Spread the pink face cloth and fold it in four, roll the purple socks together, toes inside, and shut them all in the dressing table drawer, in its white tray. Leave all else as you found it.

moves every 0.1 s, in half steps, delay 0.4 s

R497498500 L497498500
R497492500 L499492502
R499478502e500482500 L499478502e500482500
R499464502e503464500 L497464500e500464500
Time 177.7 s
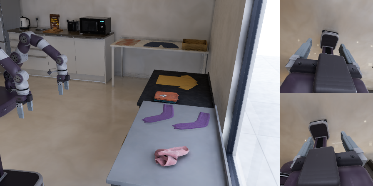C522 R335680602501600500488500401094e281580613 L370676685500600500488500401094e312585700

R499456502e503456500 L497456500e501456498
R497458500e503458500 L497458500e503458500
R497468500e503466500 L499468502e503466500
Re503484500 L499486502
R499496502
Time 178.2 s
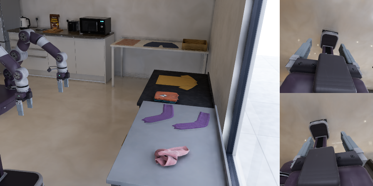C522 R335674602501600500488500401094e281576613 L370671685500600500488500401094e311581700

hold
hold
R497498500
hold
B503500500
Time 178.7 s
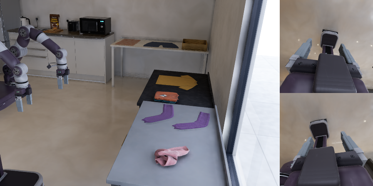C522 R335669602501600500488500401094e282569613 L371666685500600500488500401094e312575700

B508499499
B514497499
B520496499
L503500497 B526496499
B531495498
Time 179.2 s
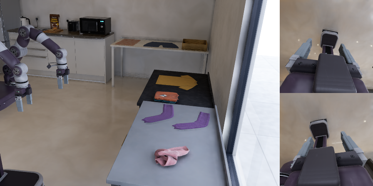C522 R335669602501600500488500401094e282569613 L371665685500600500488500401094e312575700

B536494497
B541493497
B546493497
B550492497
B555491497
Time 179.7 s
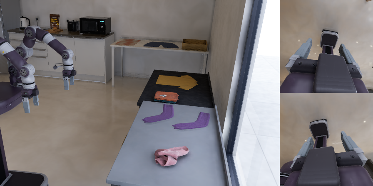C522 R348669598501600500487500401094e293569609 L384665680500600500488500401094e324575696

B558490496
B561490496
B563490496
B566489496
B568488496
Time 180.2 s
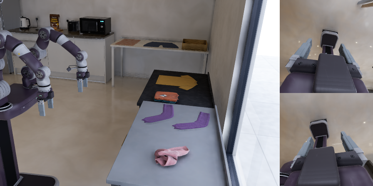C522 R373669589501600500486500401094e317569601 L410665671500600500486500401094e349575688

B569488496
B570488495
B570489495
B570489495
B570488496
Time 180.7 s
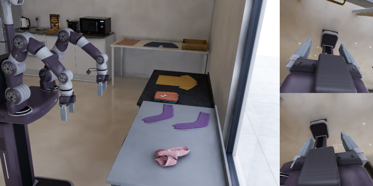C522 R407669576501600500484500401094e351569590 L446665658500600500485500401094e384575676

B569488496
B567489496
B566489495
B563489496
B560490496
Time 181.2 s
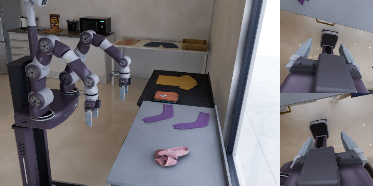C522 R443669562501600500483500402094e387569577 L483666643500600500483500401094e421574662

B556491496
B552491497
B548492497
B544493497
B540494497
